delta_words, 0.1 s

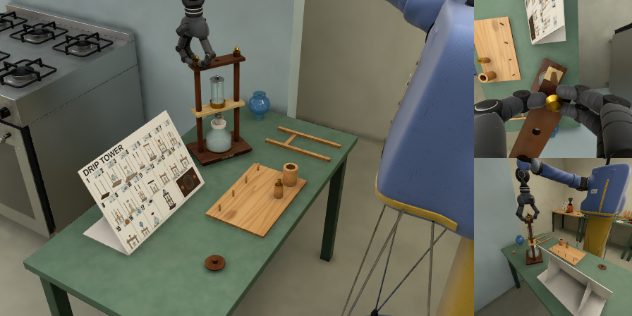R -140 745 1649, 1 100 0, -77 1 64, 15, tips 0 -21 158, 15 14 160, -15 19 160. Base. Camera 1136, 0 57 82, 100 0 0

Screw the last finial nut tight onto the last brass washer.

R right 0 ccw 11 close 1t500499500i500501500m500501500
